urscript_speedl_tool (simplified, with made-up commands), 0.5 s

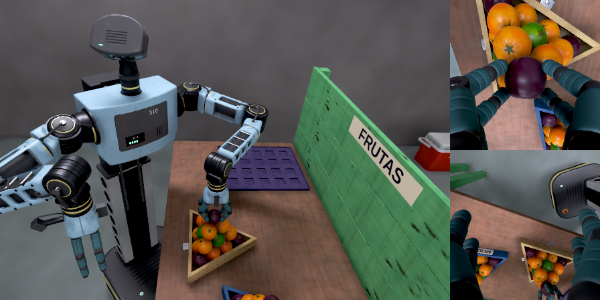R -277 605 411, 0 100 0, -44 0 90, 112, tips 19 -66 131, 19 66 131, -19 66 131, -19 -66 131. L 23 748 655, 0 100 0, 100 0 5, 35, tips 19 26 131, 19 -26 131, -19 -25 131, -19 26 131. Base. Camera 928, 5 58 81, 100 -8 0

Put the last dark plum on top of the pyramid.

right: speedl(in_tool([0.000, 0.000, 0.000, 0.00, 0.00, 0.00]), a=5)
right: rq_move(0)
right: set_thumb([0.000, 0.000, 0.000])
right: set_index([0.000, 0.000, 0.000])
right: set_middle([0.000, 0.000, 0.000])
right: set_ring([0.000, 0.000, 0.000])
left: speedl(in_tool([0.000, 0.000, -0.002, 0.00, 0.00, 0.00]), a=5)
left: rq_move(156)
left: set_thumb([0.000, 0.008, 0.000])
left: set_index([0.000, -0.011, 0.001])
left: set_middle([0.000, -0.011, 0.001])
left: set_ring([0.000, 0.009, 0.001])
set_base([0.000, 0.000, 0.000])
